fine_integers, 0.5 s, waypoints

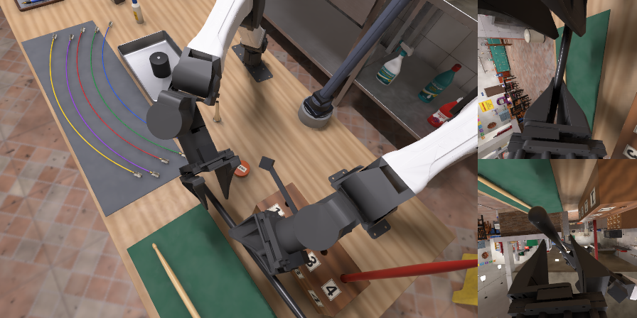R 434 158 955, -1 87 -49, -99 -6 -10, 45. L 429 239 971, 77 -15 -63, -60 18 -78, 13. Camera 509 314 1471, -28 -37 -88, -87 48 8
43421,15811,95461,-16555,14694,8643,4458,42940,23853,97080,-14793,19040,-8663,1272

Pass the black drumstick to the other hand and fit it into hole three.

43181,15374,97961,-16542,14659,8632,4414,41863,25013,98580,-14148,19081,-7386,821
